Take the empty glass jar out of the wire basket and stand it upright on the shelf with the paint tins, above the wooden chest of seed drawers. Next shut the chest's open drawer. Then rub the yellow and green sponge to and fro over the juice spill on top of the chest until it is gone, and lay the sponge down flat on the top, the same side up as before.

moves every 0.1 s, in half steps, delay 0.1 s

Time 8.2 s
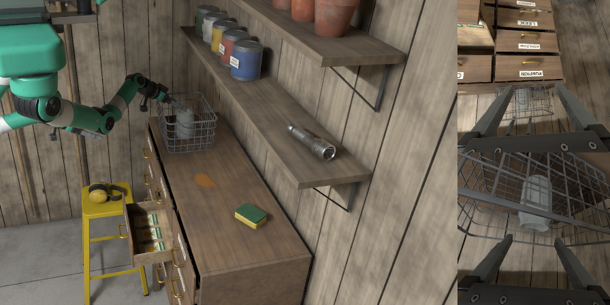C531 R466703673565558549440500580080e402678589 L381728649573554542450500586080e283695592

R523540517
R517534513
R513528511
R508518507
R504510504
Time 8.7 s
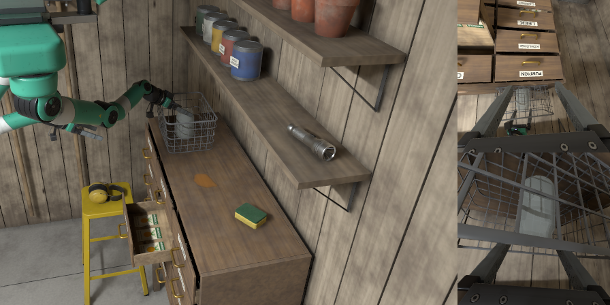C531 R470709676565558549440500580080e404675591 L381728649573554542450500586080e283695592

hold
R500502500500500500480
hold
hold
hold
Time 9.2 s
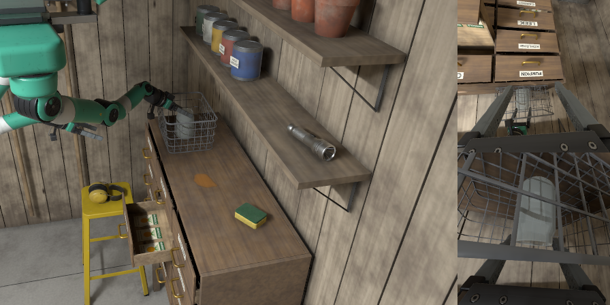C531 R470711677565558549440500580065e404673592 L381728649573554542450500586080e283695592

hold
R500500500500500500495
hold
hold
R500480500
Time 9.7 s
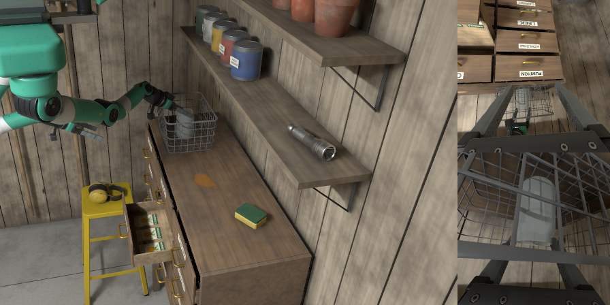C531 R470711677565558549440500580064e404673592 L381728649573554542450500586080e283695592

R498458500500502500500
R496426498500506500500
R492400499502508500500
R488384495502514500500
R484376493500516500500
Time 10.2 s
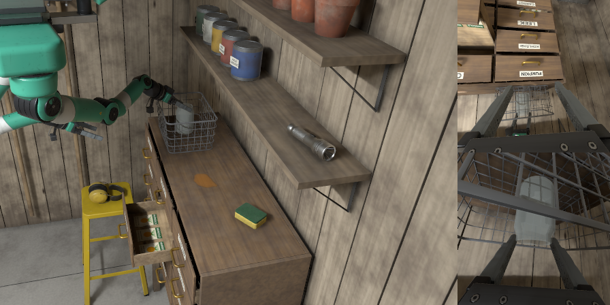C531 R470700676566558547442500582063e404671593 L381728649573554542450500586080e283696592

R479374487500522500500
R477376483500524500500
R476382475502524500500
R480392473502522498500
R486422477500516498500
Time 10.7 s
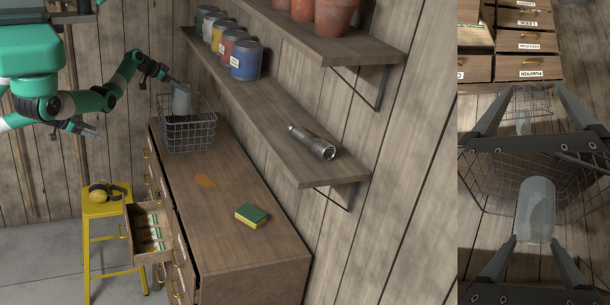C531 R465676673572559537454500589063e401661599 L381728649573554542450500586080e283695592

hold
R498482494500504500500
hold
hold
hold
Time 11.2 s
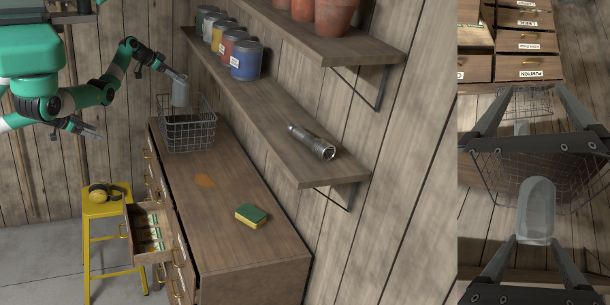C531 R464668671574558533459500591063e400658600 L381728649573554542450500586080e283696592

hold
hold
R500500502
hold
hold
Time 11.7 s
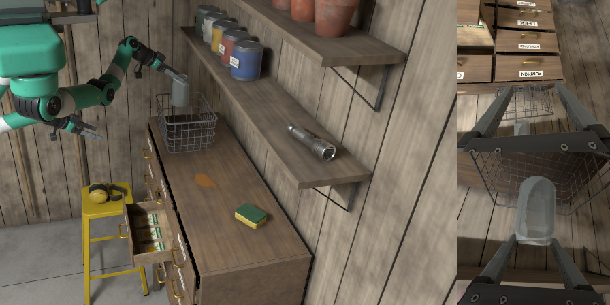C531 R464668671574558533459500591063e400658600 L381728649573554542450500586080e283695592

hold
R495462482500506500500
R492422464500514500500
R490388443500518500500
R496376430500520500500
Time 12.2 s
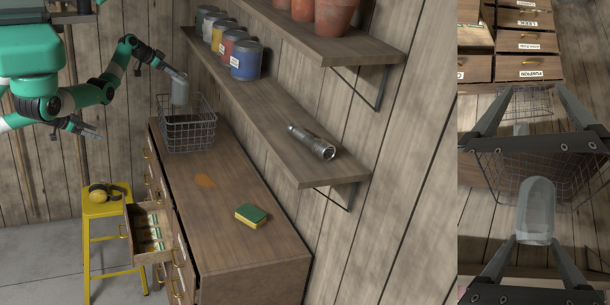C531 R464664669575558531461500592063e400657600 L381728649573554542450500586080e283696592

R505374418500522500500
R514376413500522498500
R528378408500524498500
R540382407500524500500
R552386406500524500500
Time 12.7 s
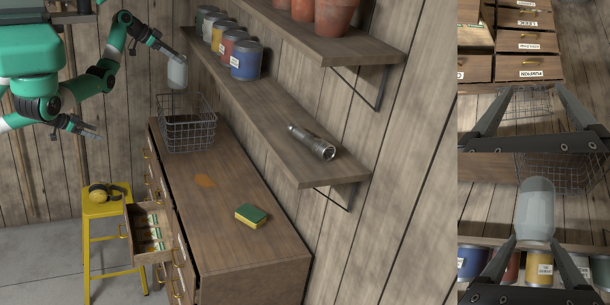C531 R464640654579558520475500597063e401646602 L381728649573554542450500586080e283695592

R562392406500526500500
R568398407500526498500
R574400407502526498500
R574404403502526500500
R574406399500526500500
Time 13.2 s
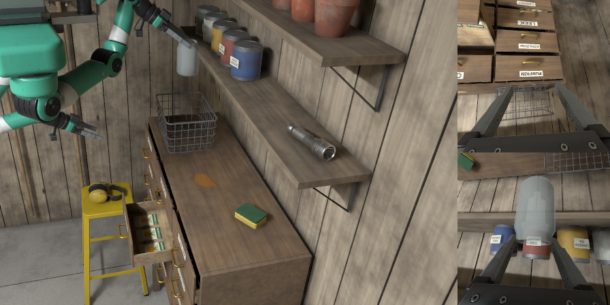C531 R478617634581558505494500600063e411625597 L381728649573554542450500586080e283695592

R569410395500524500500
R563412392500522498500
R557414386500520498500
R549416383500518498500
R544420377500516500500
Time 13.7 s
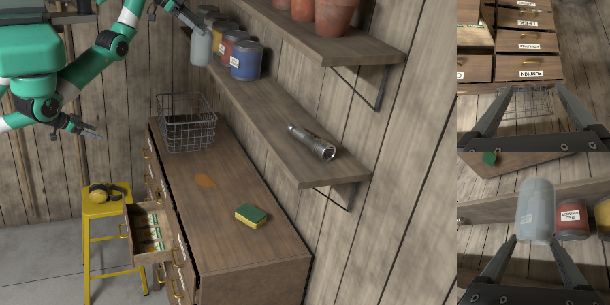C531 R490601614581558494508500600063e417610589 L381728649573554542450500586080e283695592

R542426375500512500500
R548438371500510500500
R556452372
R573480383500502498500
R588510402500498498500
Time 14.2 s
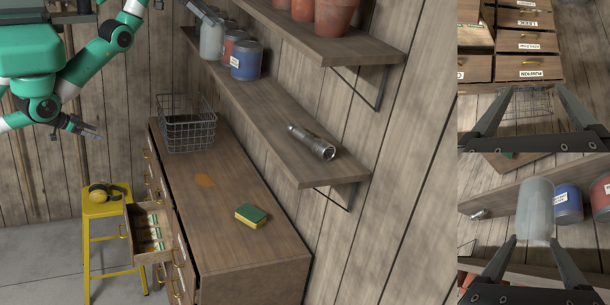C531 R499587589580559487517500599063e424599576 L381728649573554542450500586080e283695592

R602544431500492498500
R610570459500490500500
R611588485500486500500
R606596501500486500500
R591590510500488500500
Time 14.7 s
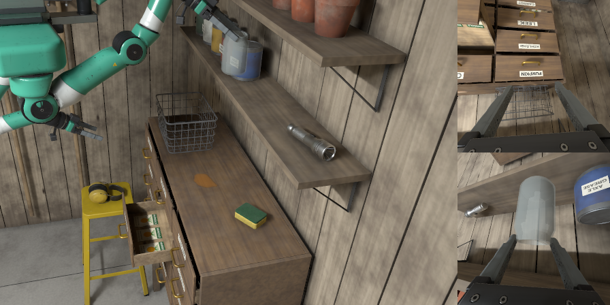C531 R521597576581558491511500599063e438608563 L381728649573554542450500586080e283695592

R571576515500490500500
R545550513
hold
hold
R502502502
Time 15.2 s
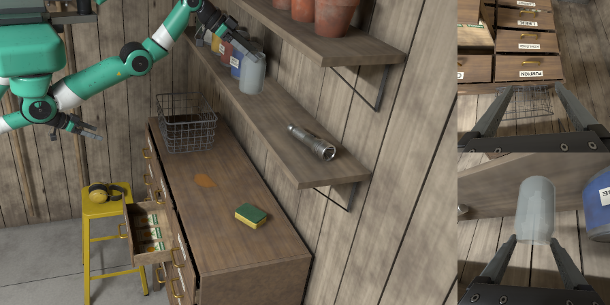C531 R532609577581558496506499600063e441612561 L381728649573554542450500586080e283695592

hold
hold
R500502500
R500506500
R500510500
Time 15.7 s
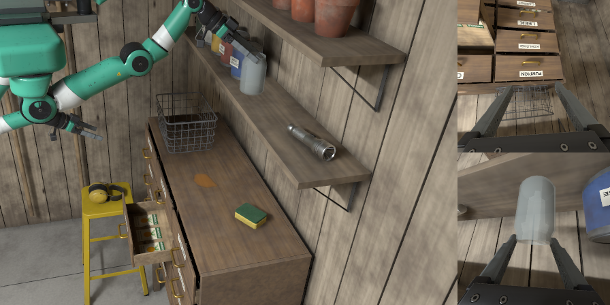C531 R532610577581559496506500600063e441612561 L381728649573554542450500586080e283695592

R500512500
R500514500
R500514500
R500514500
R500500500
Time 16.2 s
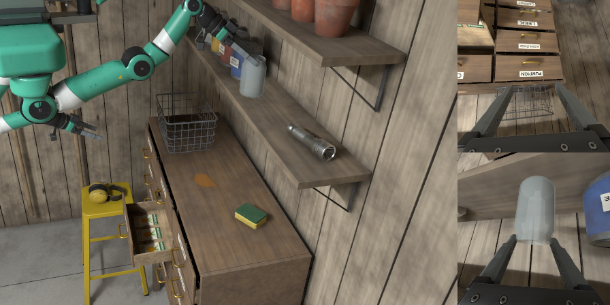C531 R532611577581558496506499600063e442616562 L381728649573554542450500586080e283695592

hold
hold
hold
hold
hold
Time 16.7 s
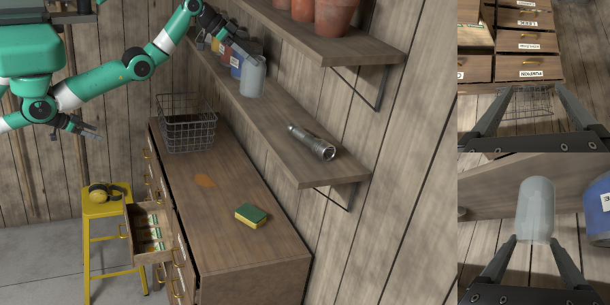C531 R532611577581558496506500600063e442615562 L381728649573554542450500586080e283696592

R500500500500500500517
hold
hold
hold
R498500500
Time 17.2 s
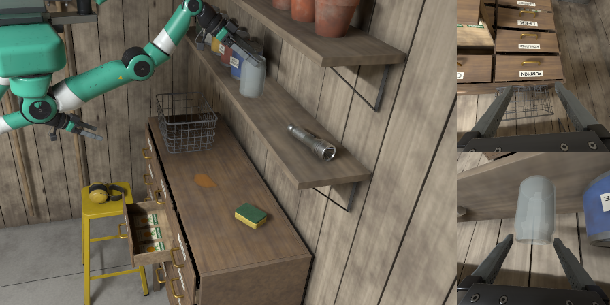C531 R532611577581558496506499600080e442615562 L381728649573554542450500586080e283695592

R478492501 L511510489498506502500
R452484503 L528524474496512504500
R422474505 L547540453496520504500
R406470506 L560552438494526506484
R416470507510508495500 L565560424494528504500
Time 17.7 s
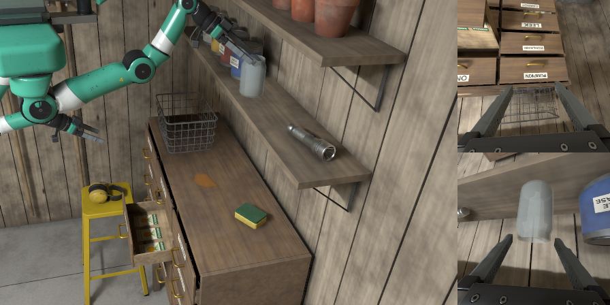C531 R527609578581558496506499600080e442619564 L384731646574556538454500589080e282697598

R441472510521516491500 L567564416496528504470
R467474512531522486500 L562564410496528504500
R483476515537524486500 L558564406498526502478
R489478517539524483500 L552562402498526500500
R491478519539524483500 L546562399498524500486
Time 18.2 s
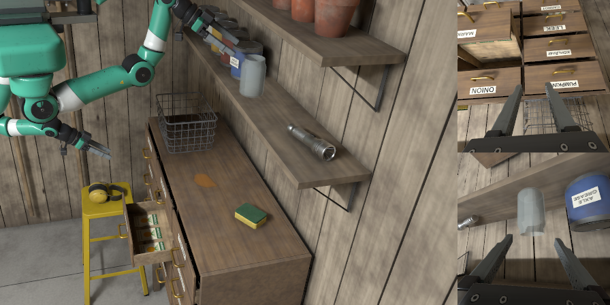C531 R515604580585553496514485598080e440624570 L397744630578559523471502596036e288704619

R491480519539524481500 L537562395498524500500
R489480521539524479500 L533562394498524500487
R482480525539524477500 L525562392500522500500
R474482532535524476500 L521560392500522498490
R460492539517520479500 L515560391500520498500
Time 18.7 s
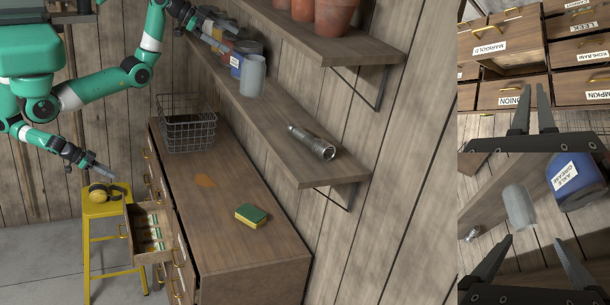C531 R512599584591541494527455585080e436628576 L405757607581558509488502599003e304709630

R447502543493514482500 L511558389500520498500
R442512540471508492500 L505554387502518498500
R446516532458502499500 L501548390502516496500
R455518523452498505500 L498540402502514496500
R461520519452496509500 L497530420502510496500
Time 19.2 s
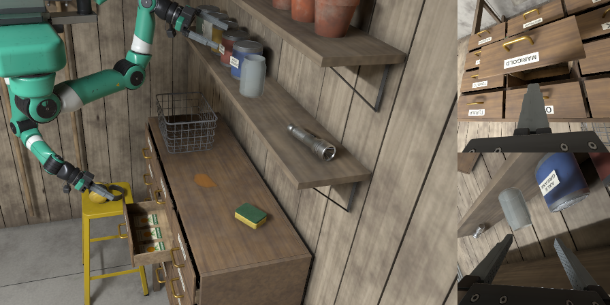C531 R503600592593532484529460587080e427635587 L407768586583556500500501600000e318713626

R465520514453494511500 L497518446502508496500
R469520512453494513500 L498510470500504498500
R473518510457494513500
R478514507465494512500
R484510505476496508500 L500500500
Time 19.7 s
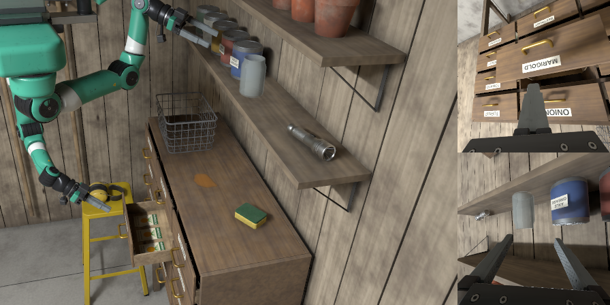C531 R497603594592533477527489596080e423637590 L406771577584554497504500600000e321713623

hold
hold
hold
hold
hold
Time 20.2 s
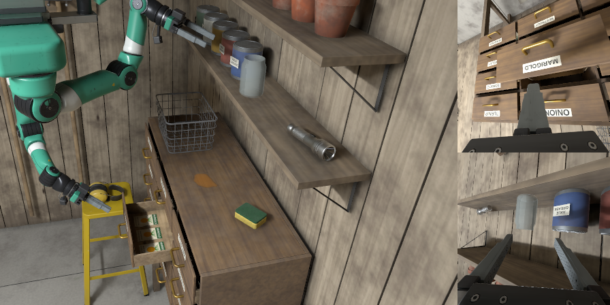C531 R495605595591534476526500597080e422637591 L406771577584554496504500600000e321713623

hold
hold
hold
R500502498 L500502500
R500514498e500512500 L500514500e500514500
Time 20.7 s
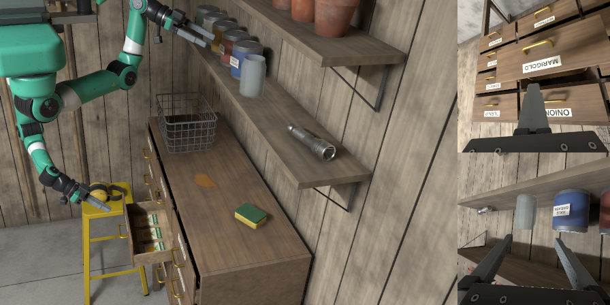C531 R495605595591534476526500597080e422637591 L406771577584554497504500600000e321713623

R500532500e500530500 L500532500e500532500
R500552500e500550500 L500552500e502548498
R500564500e500562500 L500564500e504556496
R500564500e500564500 L500564500e502556496
R500560500e500560500 L500560500e502556498
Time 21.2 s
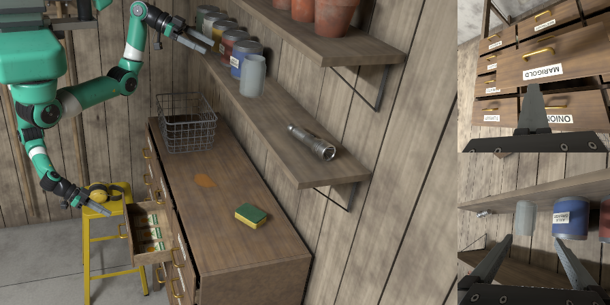C531 R495611595591534476526500597080e422644591 L406778577584554497504500600000e321719623

R500550500e500550500 L500550500e498556502
R500534500e500534500 L500534500e496548504
R500518500
hold
hold
